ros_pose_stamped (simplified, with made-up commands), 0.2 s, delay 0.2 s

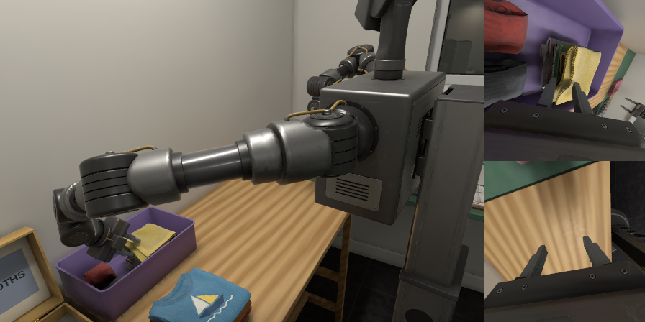R 380 -337 181, 4 0 -100, -100 -7 -4, 70. L 579 408 106, 12 -66 -74, 5 -74 67, 31. Base. Camera -161 784 662, 59 -71 -37, -78 -63 -4
right_pose: {position: {x: 0.3800, y: -0.3373, z: 0.1814}, orientation: {x: -0.732, y: 0.681, z: -0.012, w: 0.013}}
right_gripper: {position: 0.0702}
left_pose: {position: {x: 0.5791, y: 0.4079, z: 0.1063}, orientation: {x: 0.932, y: 0.044, z: 0.045, w: 0.357}}
left_gripper: {position: 0.0311}
base: {forward: 0.0000, left: 0.0000, turn_left: 0.000}

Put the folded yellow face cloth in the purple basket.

right_pose: {position: {x: 0.3800, y: -0.3375, z: 0.1813}, orientation: {x: -0.732, y: 0.681, z: -0.012, w: 0.014}}
left_pose: {position: {x: 0.5771, y: 0.4314, z: 0.1168}, orientation: {x: 0.943, y: 0.045, z: 0.041, w: 0.326}}
left_gripper: {position: 0.0359}
